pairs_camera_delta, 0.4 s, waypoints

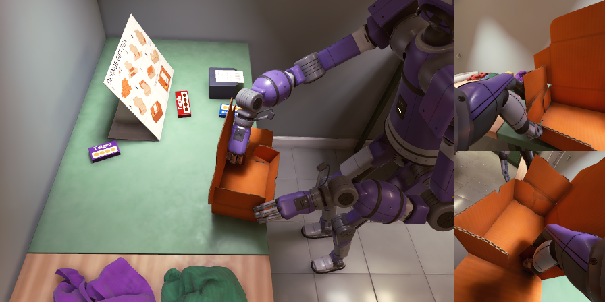R 44 32 1219, -4 60 80, -36 74 -57, 0, tips 15 39 123, 19 53 125, 4 49 122, -11 46 119. L 119 168 1023, -60 29 74, 74 -14 66, 71, tips 15 -4 124, 21 -89 126, 4 -90 125, -13 -90 122. Base. Camera 1773, 6 -64 -77

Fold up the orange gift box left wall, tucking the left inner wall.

R: position x=+5 y=+9 z=+13 rotation rx=+0.1 ry=+1.5 rz=-1.2 grip=+1 thumb thumb_x=+5 thumb_y=+34 thumb_z=-19 index index_x=+0 index_y=-21 index_z=-11 middle middle_x=+1 middle_y=-8 middle_z=-3 ring ring_x=-1 ring_y=+1 ring_z=+0 | L: position x=+10 y=-3 z=+7 rotation rx=+0.0 ry=-0.5 rz=-0.6 grip=+25 thumb thumb_x=+2 thumb_y=+17 thumb_z=-2 index index_x=+2 index_y=-19 index_z=-2 middle middle_x=+0 middle_y=-15 middle_z=+0 ring ring_x=+0 ring_y=-14 ring_z=+0 | base forward=+0 left=+0 turn_left=+0.0
